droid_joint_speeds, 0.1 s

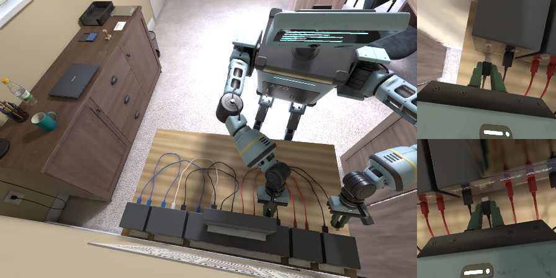R joints 119 -2 -105 59 -107 59 -125, 681 52 63, 49 11 -87, 23 -97 1, 19. L joints 134 47 -123 99 -113 56 -106, 623 311 60, 47 11 -88, 21 -98 0, 19. Torso joints 380. Base. Camera 876 -57 932, -44 -25 -86, -37 93 -8

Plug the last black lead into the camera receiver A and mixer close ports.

[-0.06, -0.08, 0.05, -0.36, 0.10, -0.05, -0.30, 1.00, -0.02, -0.01, 0.02, -0.21, 0.12, -0.07, -0.23, 1.00, 0.000, 0.000, 0.000, 0.00]
